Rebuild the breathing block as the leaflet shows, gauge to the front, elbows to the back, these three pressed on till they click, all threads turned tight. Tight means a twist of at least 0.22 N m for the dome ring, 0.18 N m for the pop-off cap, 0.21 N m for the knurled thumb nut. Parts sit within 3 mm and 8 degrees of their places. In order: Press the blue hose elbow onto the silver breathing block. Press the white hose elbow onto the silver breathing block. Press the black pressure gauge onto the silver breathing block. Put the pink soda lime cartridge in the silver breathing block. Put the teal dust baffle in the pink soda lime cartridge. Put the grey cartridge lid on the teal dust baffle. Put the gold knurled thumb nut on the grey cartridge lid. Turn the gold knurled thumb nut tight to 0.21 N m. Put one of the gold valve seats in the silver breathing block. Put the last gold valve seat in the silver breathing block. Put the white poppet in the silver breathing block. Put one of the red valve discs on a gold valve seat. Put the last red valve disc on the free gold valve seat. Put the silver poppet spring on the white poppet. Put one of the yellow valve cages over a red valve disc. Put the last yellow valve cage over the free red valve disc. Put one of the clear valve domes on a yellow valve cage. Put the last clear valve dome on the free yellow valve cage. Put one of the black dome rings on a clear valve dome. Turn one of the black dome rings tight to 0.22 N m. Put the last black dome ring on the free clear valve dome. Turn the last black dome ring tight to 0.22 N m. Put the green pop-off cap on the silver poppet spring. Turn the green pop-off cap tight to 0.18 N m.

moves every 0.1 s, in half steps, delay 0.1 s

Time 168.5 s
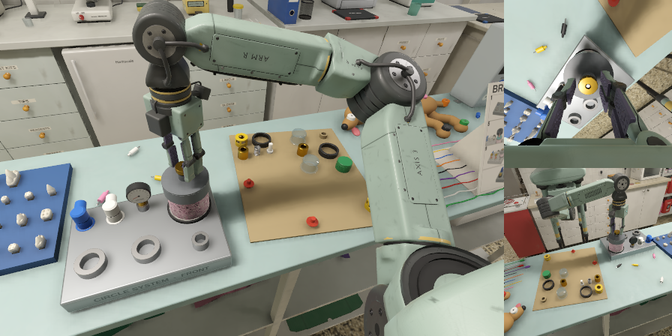C544 R467598350500600500584500445042e554557355

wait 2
R500486500
R501472502
R506466503
R516468512498498501500
R539480531498494501500
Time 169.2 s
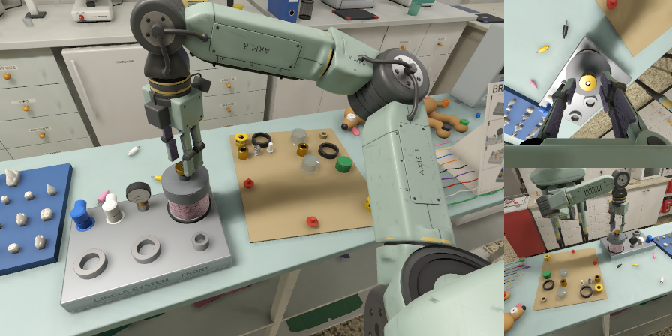C544 R467593351500600500584500445042e554555354

R560496548500492500505
R575510561500490500500
R582518566500490500500e571534507
R586524568500488500500e572538504
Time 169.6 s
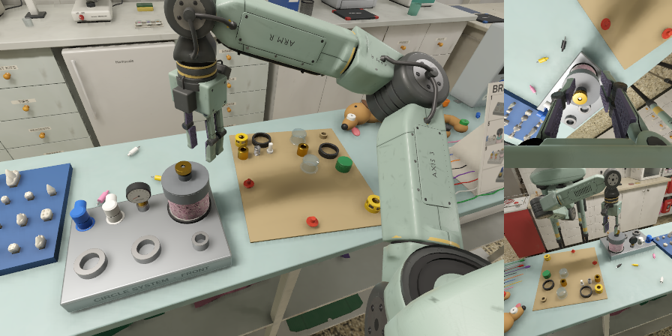C544 R478591360499600500586500450046e565557355

R586526568502488499500e572538500
R586530568502490499500
R585532566499490498500
R582534566499490498500e560518484
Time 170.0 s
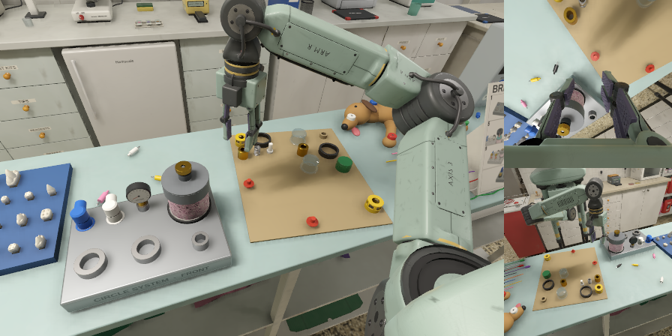C544 R496597374499600500590501457047e580565355

R583534567502488499500e560506476
R582534566502488499500e552510479
R582538566500490500500e548528486
R579542565500490500500e543516482
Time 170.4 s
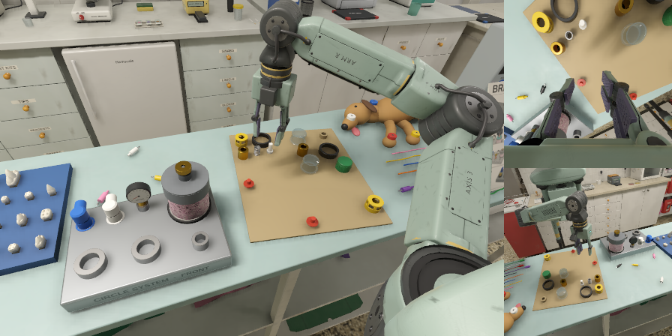C544 R514604388500600500594500465047e592568351

R581544564502490499500e541502476
R580544562502490499500
R577548561502490499500
R566554554500492500500
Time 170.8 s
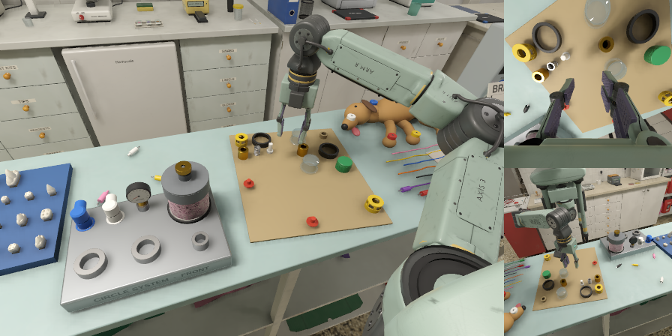C544 R531613401500600499596500472047e601572348

R555552542502494499500
R533544525502496499500
R513532511
R501518502
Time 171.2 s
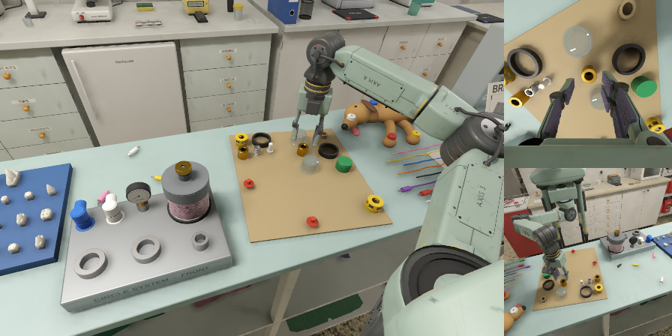C544 R542624411500600500597500476047e605578347

hold
hold
hold
hold
R500508500
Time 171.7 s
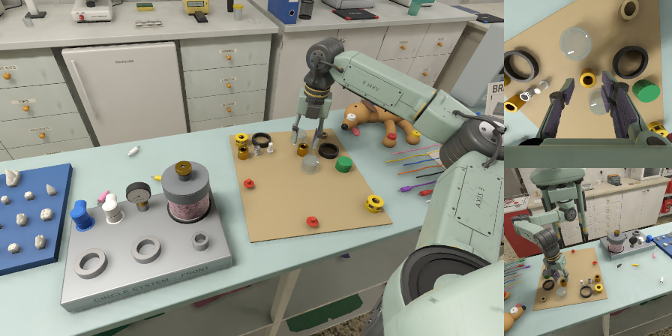C544 R543626411500600500597500476047e605579347

R499518498
R499524498
R500522500
R500514500
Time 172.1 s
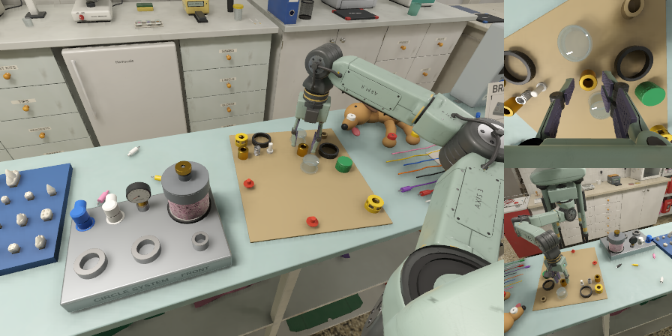C544 R542630411500600500597500476047e605581347

hold
hold
R500500500500500500482
hold
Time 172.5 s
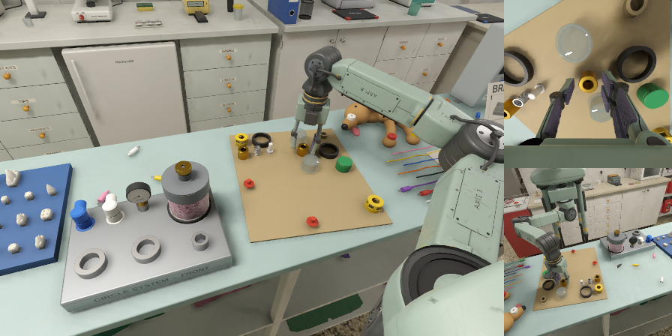C544 R542631411500600500597500476047e606581347

hold
hold
hold
hold
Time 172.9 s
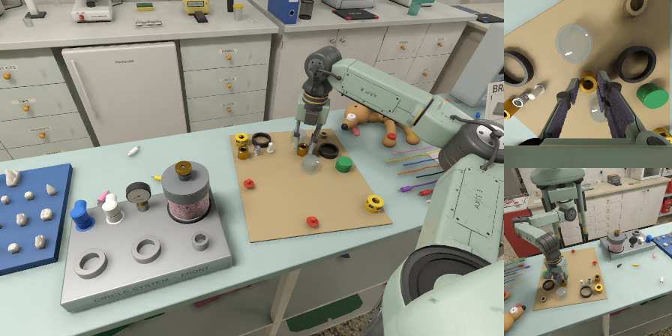C544 R542631411500600500597500476031e606581347

R500500500500500500497
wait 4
R500484500
R500468500
R499450498
R500442496
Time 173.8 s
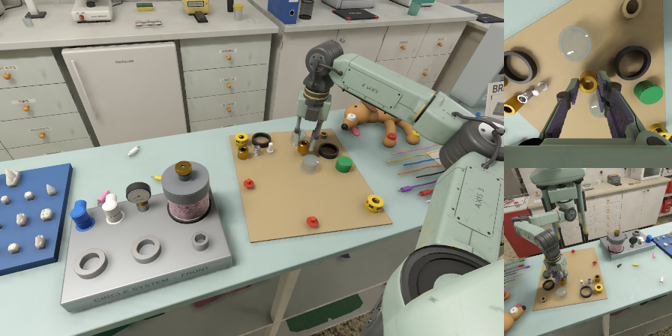C544 R542627411500600500597500476031e605580347

R495448484
R490462467
R478470439
R468474412
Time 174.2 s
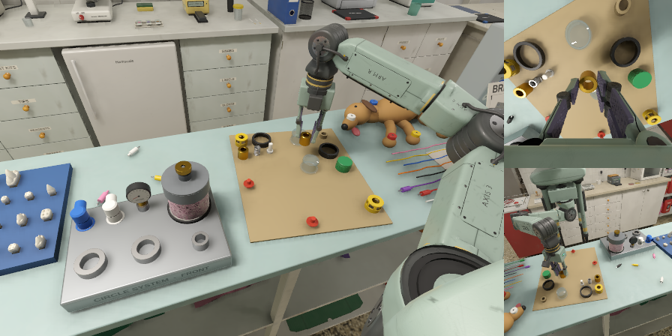C544 R541617405500600500597500476031e605574345

R462478399
R455482394
R451486396e506488490
R444488396
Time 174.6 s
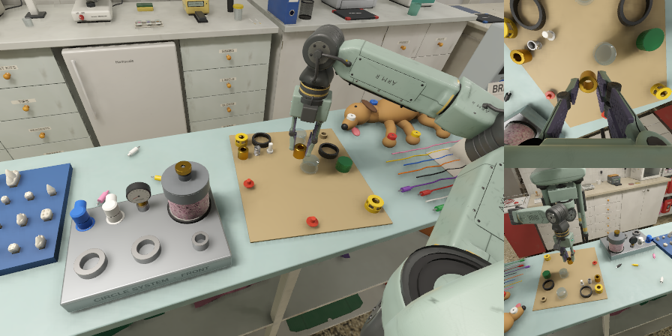C544 R532612385500600501597500476031e609570341

R442488400
R437490403
R430490404
R428492408
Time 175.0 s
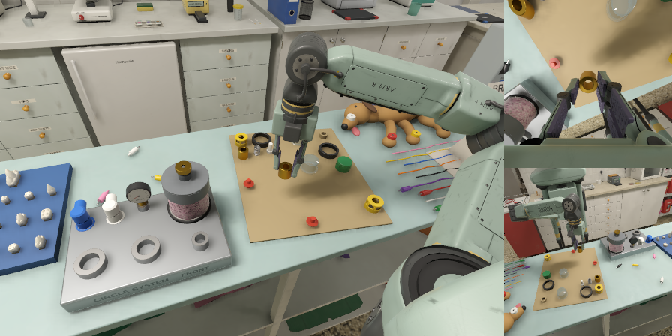C544 R520610364500600501597500476031e607566340

R424494413e444476528
R419494417e429500546
R415494422e418498546
R410496425e404500546
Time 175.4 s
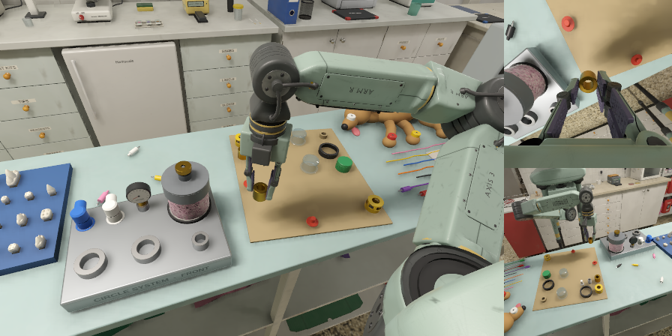C544 R504609346500600500597500476031e595561346

R406496430e393500543
R403496436e385508541
R400498443e377510532
R399500445e378498518
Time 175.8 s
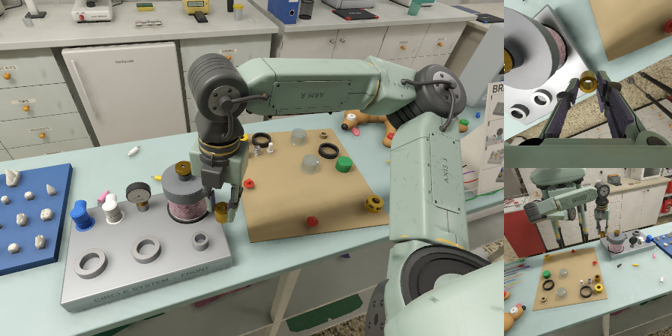C544 R484608331500600500597500476031e573561355

R395500450e380492505
R394500457e379512503
R392504461e380518496
R392506466e387508485
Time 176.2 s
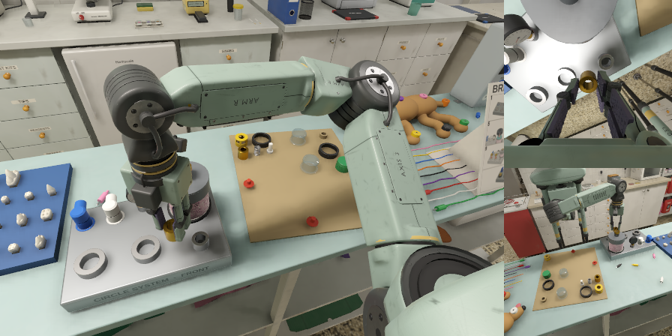C544 R462608321501600500597499476031e546561357

R391506471
R388510475
R395514482
R405518488
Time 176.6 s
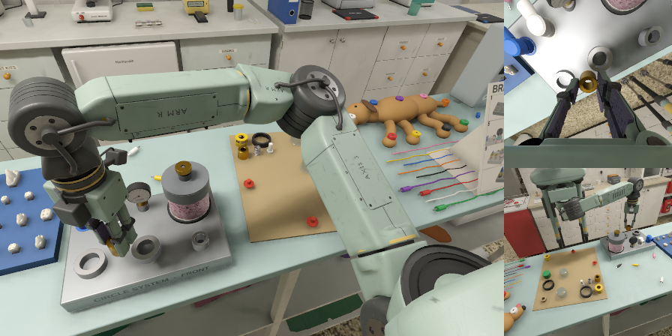C544 R439610315501600500597499476031e523562352

R433520493
R464520498
R485514502
hold
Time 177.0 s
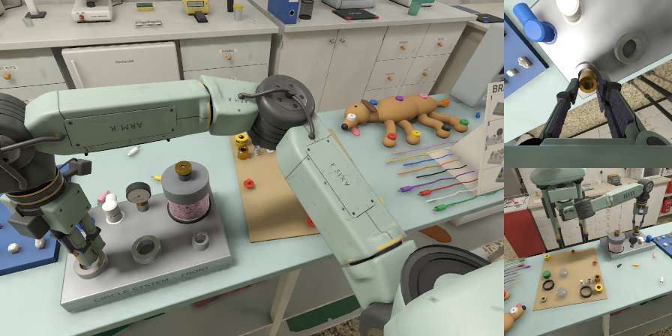C544 R427614313501600500597500476031e510565347

hold
hold
hold
hold
hold
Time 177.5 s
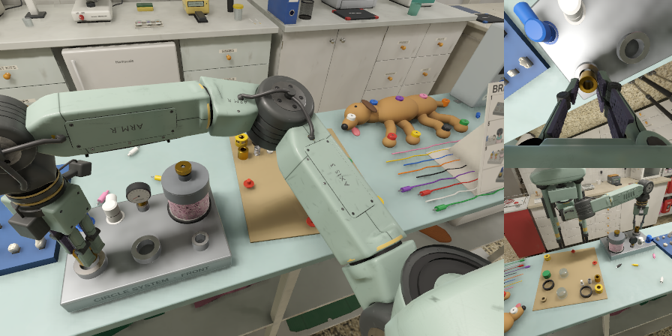C544 R426615313500600500597500476031e510565347

R498502501
R498504501
R498506501
R500508500
R499508498
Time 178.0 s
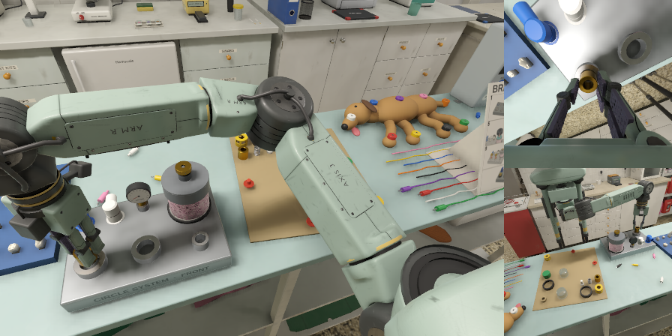C544 R426616313500600500597500476031e509565347

R500506500
R500506500
R500508500
R500510500
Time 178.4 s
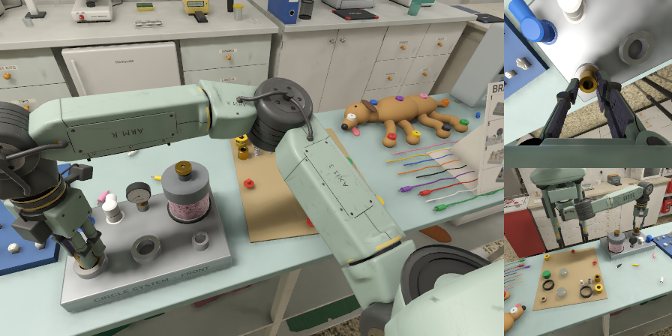C544 R426617313500600500597500476031e509566347

R500510500
R500510500
R500510500
R500510500
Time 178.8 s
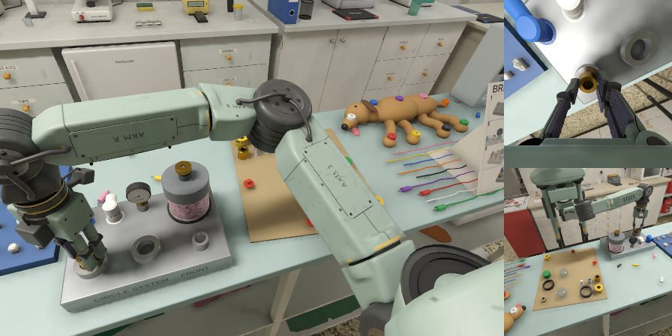C544 R426620313500600500597500476031e509567347

R500508500
R500508500
R500508500
hold
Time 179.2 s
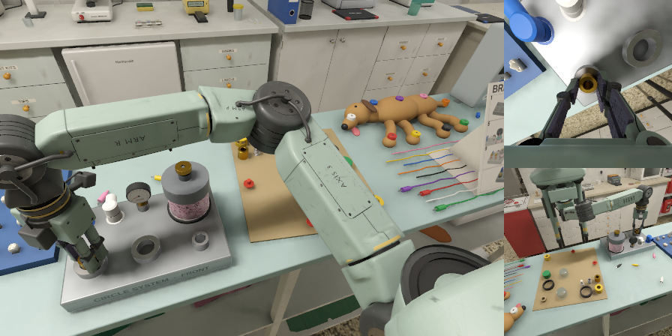C544 R426622313500600500597500476031e509568348

hold
R500502500500500500510
hold
hold
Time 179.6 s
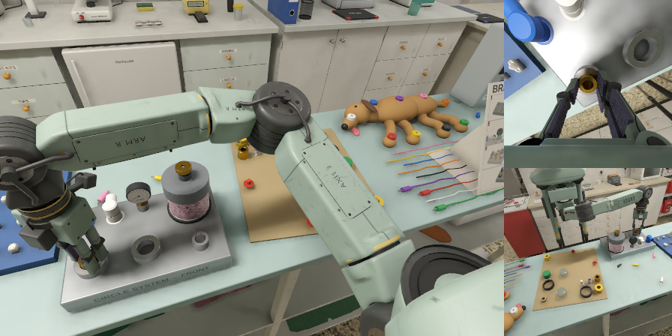C544 R426622313500600500597500476033e509568348

hold
hold
hold
R500484500
R499468503e501494497
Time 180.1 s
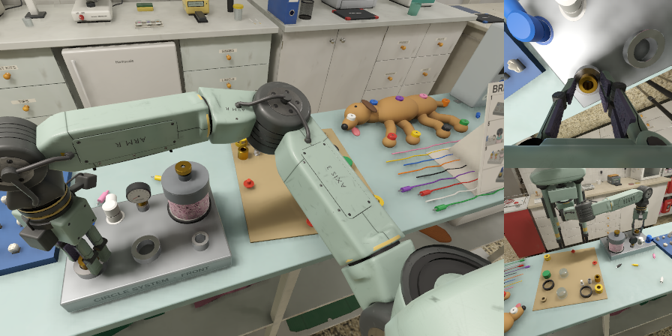C544 R426622313500600500597500476041e509568348

R503446517500502500500
R506434538500506500500
R512436569500510500500
R517450592500514500505
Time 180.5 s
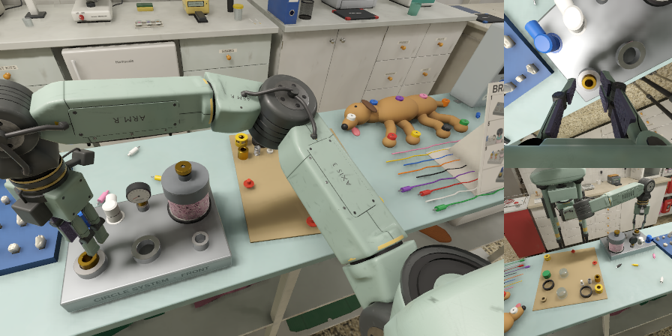C544 R427610319499600500596501474041e511565347

R525468606499516498500
R530480607500518500500
R536488609500518500500
R542496608502520499500
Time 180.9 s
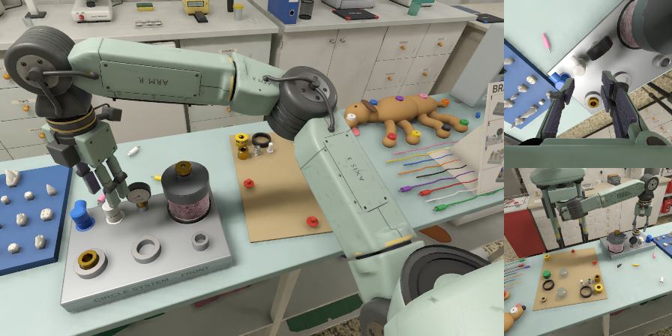C544 R432604340500600499593500462046e519562350

R548502606502520499500
R553506603500520500500
R559510598500520500500
R565514592502520499500
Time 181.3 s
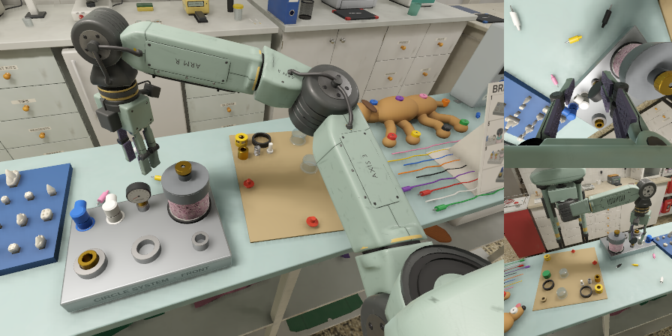C544 R443604363500600499586500449046e529563355

R573518590502520499500e560516520
R577520585500520500500
R581524580500518500500
R583524575502518499500
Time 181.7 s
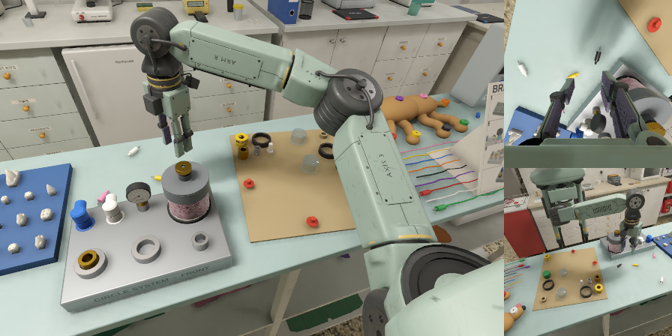C544 R458608381500600499578500437046e542566359

R589528569502518499500
R590530563500518500500
R594534559500518500500
R596536553500518500500
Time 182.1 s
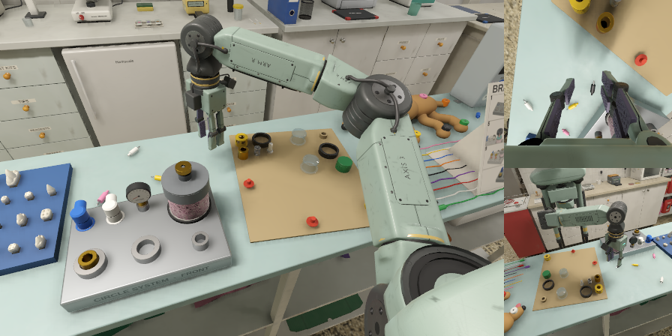C544 R477614395500600500569500428046e557569360

R591542544500516500500
R579544537500514500500
R553538523
R528530512502504499500
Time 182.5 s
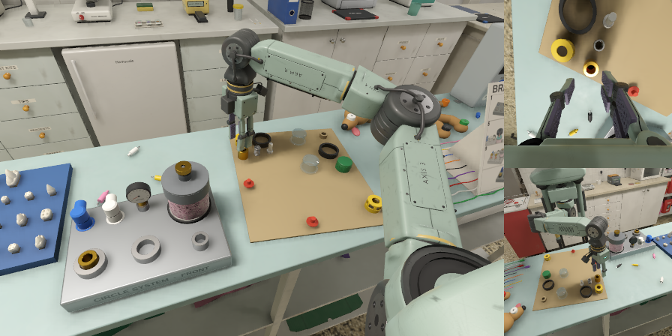C544 R495623404499600500561500420046e572573360

R511516503
R504504502499502498500
hold
R500500500500500500500
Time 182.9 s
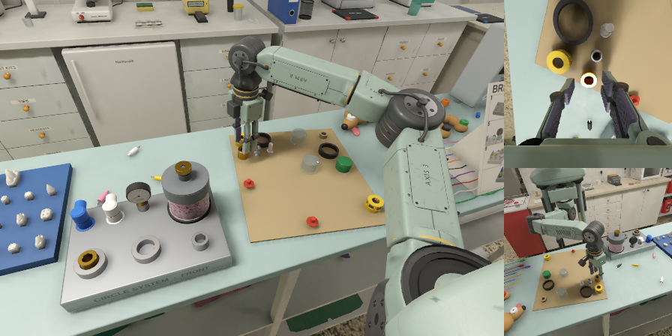C544 R497626405500600500560500420046e575574360

hold
R500500500
hold
hold
R499510498
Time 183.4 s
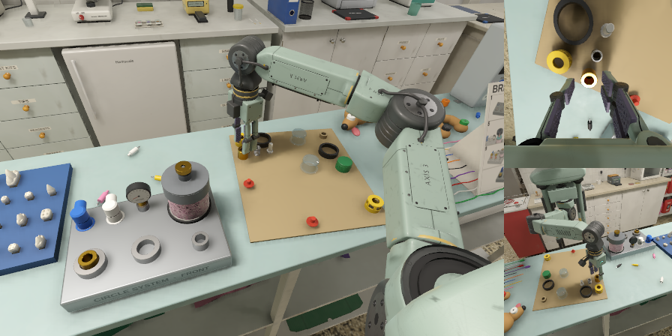C544 R497626405500600500560500420046e575574360

R500520496
R500526496
R499522498
R500514500
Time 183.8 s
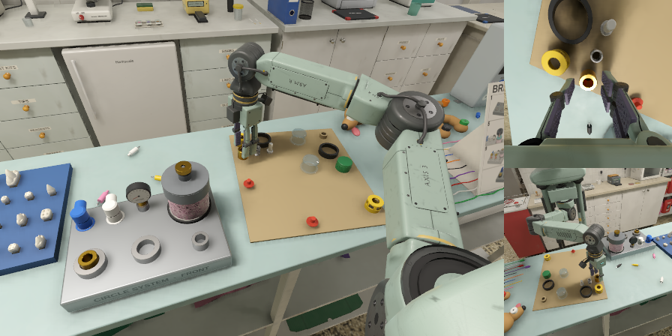C544 R497630405500600500560500420046e575576360

hold
R500500500
R500498500500500500482
hold
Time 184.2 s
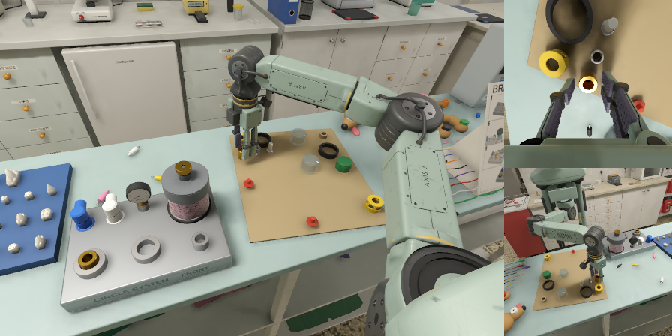C544 R497631405500600500560500420046e575577360

R500500500
hold
hold
hold
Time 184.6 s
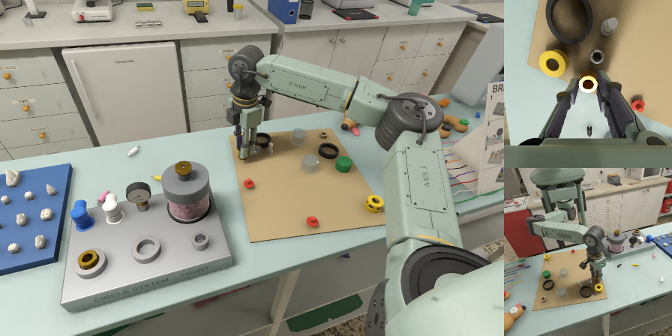C544 R497631405500600500560500420031e575577360

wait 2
R498488501
R496470498
R483442491500498500500
R468424484500496500500e467470499
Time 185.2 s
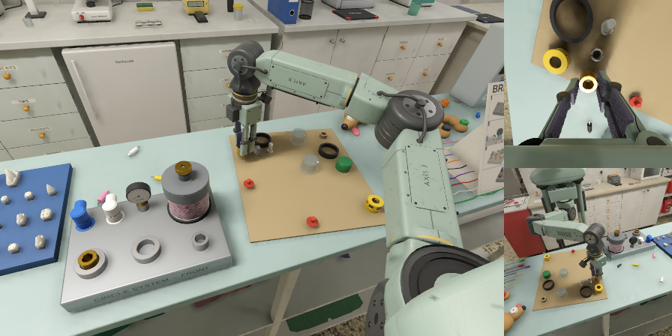C544 R496627404500600500560500420031e575575360

R448420475500492500500e453468499
R431424461500488500500e442468499
R423432452500488500500
R420440447500488500500
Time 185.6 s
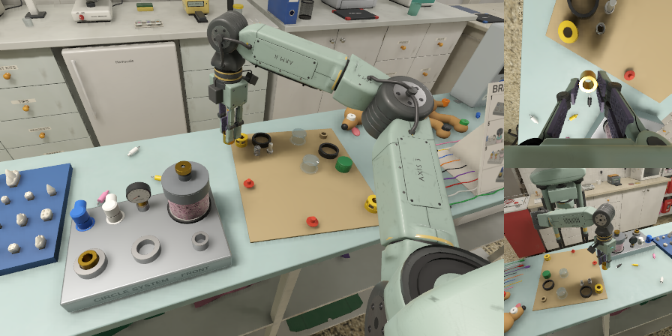C544 R484610398500600500565500424031e566568359

R422450441500486500500
R424454433500484500500
R428460424500484500500
R433464421500484500500
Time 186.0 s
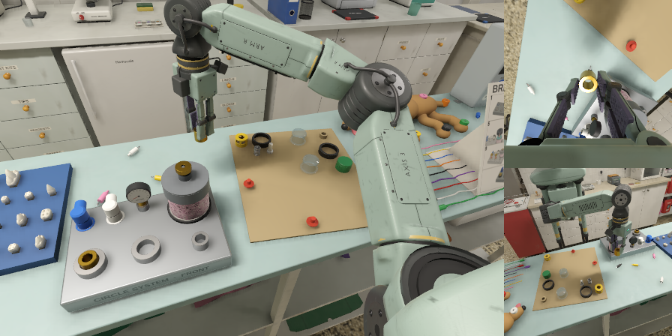C544 R468600385500600500573500431031e552562358

R438470413500484500500
R443474406500484500500
R453482400498482501500
R461488398498482501500
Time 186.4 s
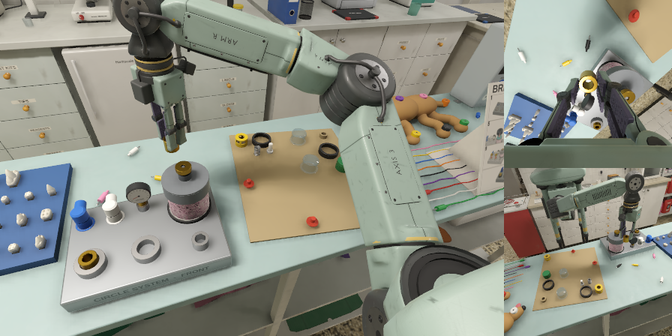C544 R455594366501600500580500440031e542558355

R469494395498484501500
R477500393500484500500e478496494
R486512392500484500500
R493524393498484501500
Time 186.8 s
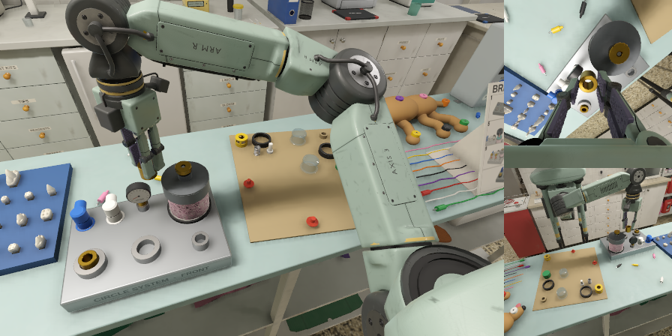C544 R449593343500600501587500451031e537555353

R499540399497486499500
R504554412497488499500e483530510
R504570440497492499500e483554522
R502576468498496501500e488556523
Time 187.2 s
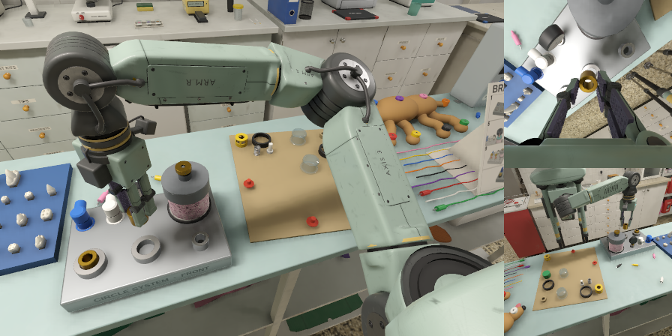C544 R449603323500600500591500459031e533557353

R502564487
R501542495500500500500
R500518500
R500506500
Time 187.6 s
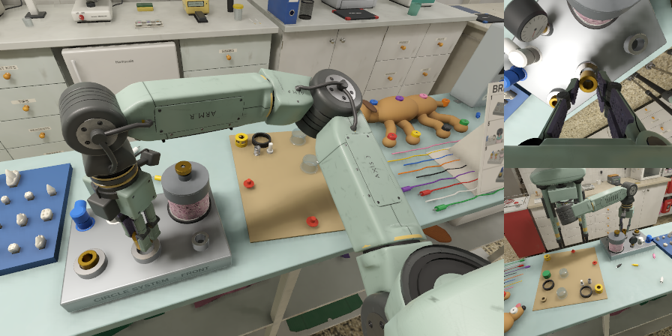C544 R450614321500600500592500460031e532566356

hold
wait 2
R501502502
R501506502
R500508500
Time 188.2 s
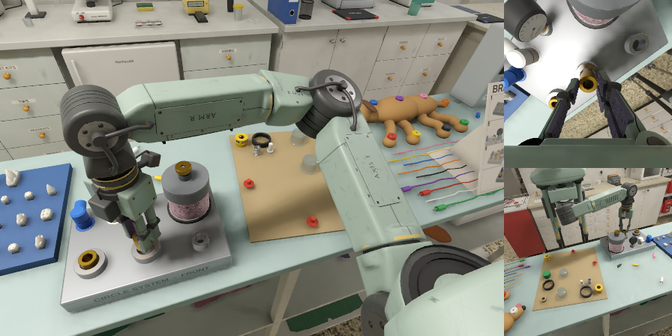C544 R450615321500600500592500460031e532566357

R500510500
R500510500
R501510502
R500508500
